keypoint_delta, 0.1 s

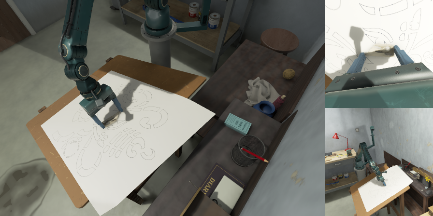R -228 615 348, 23 95 -20, -65 0 -76, 84. Camera 1478, -4 85 53, 100 5 0

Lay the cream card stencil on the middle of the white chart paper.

R500500500508500511491500489
